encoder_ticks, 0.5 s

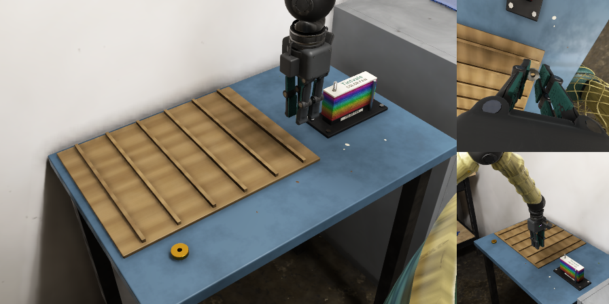R joints 145 44 -2 111 -57 -41 121, 630 -499 911, -1 1 -100, -98 21 1, 20. Torso joints 661. Base. Camera 133 187 1500, 55 -53 -64, -71 -70 -3
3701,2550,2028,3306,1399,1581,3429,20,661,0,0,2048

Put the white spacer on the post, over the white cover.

3725,2630,2008,3183,1416,1488,3290,16,661,0,0,2048
